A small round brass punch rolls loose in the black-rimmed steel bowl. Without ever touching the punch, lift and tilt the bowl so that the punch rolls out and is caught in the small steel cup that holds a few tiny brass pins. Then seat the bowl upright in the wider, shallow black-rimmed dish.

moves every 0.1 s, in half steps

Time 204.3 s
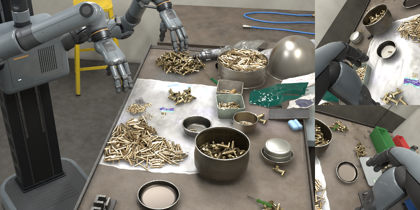C532 R463698600500600500555500417096t517487622i529606624m506607625r482607621e364672603 L508719708499600500444500583096t517513622i529394623m506393625r482393621e454730780

Lm500501500r500501500
L505506488499502498500t500495502i499506501m500506500r501506500
L512518468496506498500t500489502i499511501m500512500r501512500
R500500500 L521532448493508498500i499511501m500512500r501512500
L526544429492512497500t500489500i499512500m500512500r501512500
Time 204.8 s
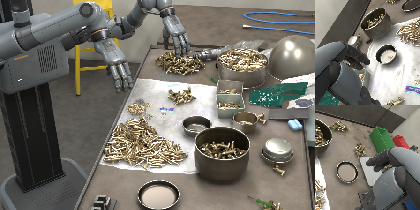C532 R463698600500600500555500417096t517487622i529606624m506607625r482607621e364672603 L512724699500600497448503586081t517503624i528405625m506405625r483405621e456730779

L529552421489514496500t500490500i499512500m500512500r501512500
L530554418488516495500t500490500i499511500m500512500r501512500
L529556421488516495500t500488500i499511500m500512500r501512500
L531560423485518495500t500489500i499512500m500512500r501512500
L529562424482520495500t500490500i499511500m500511500r501510500e519510476
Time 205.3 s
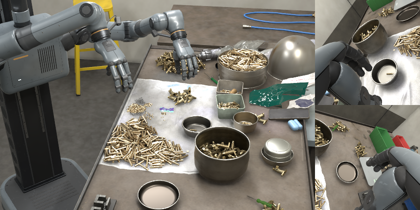C532 R463698600500600500555500417096t517487622i529606624m506607625r482607621e364672603 L521740677503599485463515592046t517486624i526424625m506423625r485424621e462731773

L526566427482520495500t500491500i500505500m500505500r500505500e517514474
L524570434481522493500t500501500m500501500r500503500e514528467
L522574441479526492500t500490498i499507498m500504499
L519570454481526493500t500498500i500502500m500502500
L513560473482522495500t500494499i500503499
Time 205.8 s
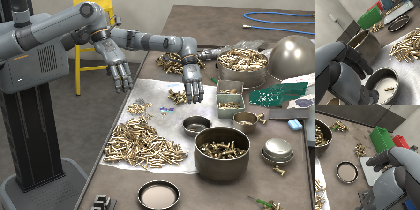C532 R463698600500600500555500417096t517487622i529606624m506607625r482607621e364672603 L527759661503595468485532594031t517478623i526431624m506429624r485428621e465739764

L507546486485516495500t501486497i500506499m500504499
L500530494490512495500t500500501i500498500m500499500
L499516498495508497500t500503501m500499500
hold
L500500500
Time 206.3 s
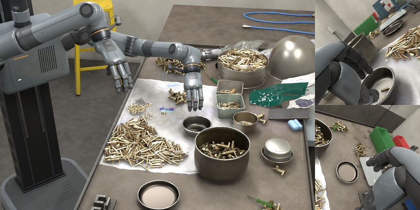C532 R463698600500600500555500417096t517487622i529606624m506607625r482607621e364672603 L527765660503592462494539592032t517478624i526429624m506429624r485428621e464744761

hold
hold
L501510502
L503526500
L504540502501498502500
L504548502t500499500i500499500r500501500
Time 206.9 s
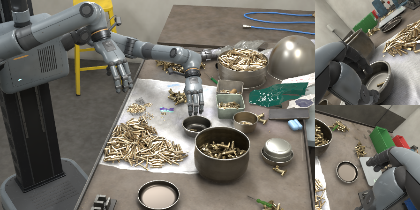C532 R463698600500600500555500417096t517487622i529606624m506607625r482607621e364672603 L528771660503593462493538592032t517478624i526429624m506429624r485428621e463746760

L503546500t500494500i500505500m500504500r500505500
L500536500i499510500
L500526500m500505500r500505500
L500518500t500496500i500504500m500505500r500505500
L500508500t500496500i500502500m500504500r500505500
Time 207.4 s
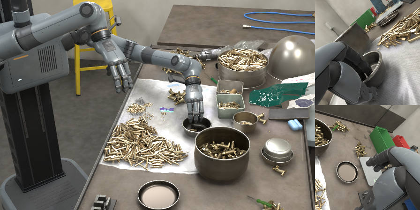C532 R463698600500600500555500417096t517487622i529606624m506607625r482607621e364672603 L528780660503593462493538592018t517471624i525437624m506435624r486435621e461749759

Lt500499500i500499500m500499500
Lt500493498i500505499m500501499
Lt500498500i500502500m500503500r500503500
Lt500496500i500503500r500505500
Li500502501m500504501r500505500
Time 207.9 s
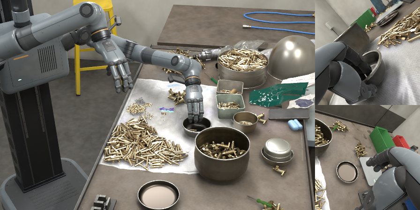C532 R463698600500600500555500417096t517487622i529606624m506607625r482607621e364672603 L528780660503593462493538592011t517467623i525440624m506438624r486440621e461749759

Lt500497500i500503500m500504500r500506500
Lt500496500i500504500m500505500r501506500
Lt499498500i500505500m500505500r500501500
Lt500501500i500499500m500505500
Li500499500m500505500
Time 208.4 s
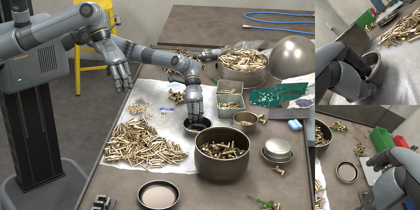C532 R463698600500600500555500417096t517487622i529606624m506607625r482607621e364672603 L528780660503593462493538592005t517466624i524442625m506445625r487444621e461749759

Lt500496499i500504499m500501500r500502499
Lt502481494i499513496m500503498r500503499
Lt504468486i498520492m500506496r500505498
Lt505462480i498523489m500509495r500506497
Lt504467483i498521490m500507496
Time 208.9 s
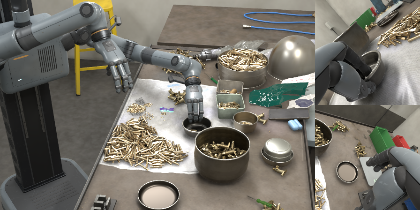C532 R463698600500600500555500417096t517487622i529606624m506607625r482607621e364672603 L528780660503593462493538592000t517461623i524444625m506448623r487444621e461749759

Lt503474488i499518492m500505497r500506498
Lt503475489r500505498
Lm500505498
hold
L500498500
L500490500
L500478500
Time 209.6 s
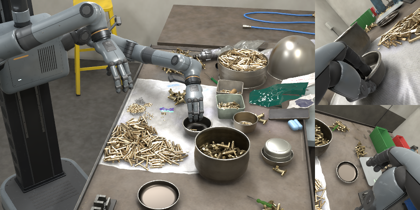C532 R463698600500600500555500417096t517487622i529606624m506607625r482607621e364672603 L528779660503593462493538592000t517462623i524444625m506448624r487444621e462749759

L504460502
L508444503505500496500
L520432504512500487500
L532430506520500477500t503471486i498520491m500506497r500506497
L541440507523500472500t504467483i498522490m500507496e534442499
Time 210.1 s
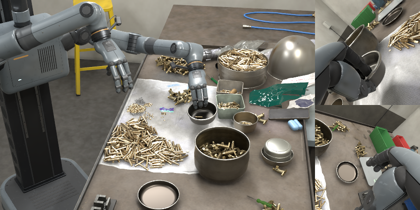C532 R463698600500600500555500417096t517487622i529606624m506607625r482607621e364672603 L533764662511595471496530595000t517462623i524444625m506448624r487444621e467741760

L545454506523498472500t504464480i498524488m500508495r501507497
L549466508523498472500
L552470508523498472500
L556476509524498473500t505465481
L560482508524498473500
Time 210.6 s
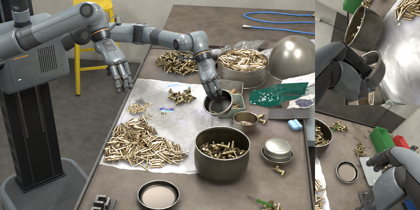C532 R463698600500600500555500417096t517487622i529606624m506607625r482607621e364672603 L550754666539592496500504600000t517461623i524445625m506448623r487444621e475727756

L563486508523500472500
L566488509523500472500
L570492510523498472500
L573494511523498472500
L577500509523498472500
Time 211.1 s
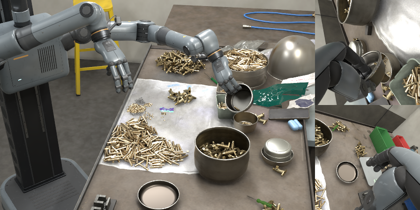C532 R463698600500600500555500417096t517487622i529606624m506607625r482607621e364672603 L571751670561577517497481598000t517461623i524445625m506448623r487444621e481721748

L577502509523500472500
L565504507520500477500
L548504506514500483500
L524504503508500491500
L506500500
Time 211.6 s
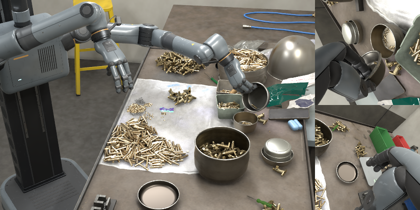C532 R463698600500600500555500417096t517487622i529606624m506607625r482607621e364672603 L585752672572564528493467594000t517461623i524445625m506448623r487444621e484721738

hold
L499500498
L499502498500500497500
L495502497505500490500
L489504494512498484500
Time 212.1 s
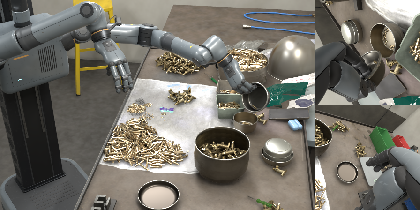C532 R463698600500600500555500417096t517487622i529606624m506607625r482607621e364672603 L584752672574561529492466594000t517461623i524445625m506448623r487444621e484722739

L486504491518496479500
L485506489520496474500
L484508488522498473500m500507496
L484508488522498473500
L484504488522498473500
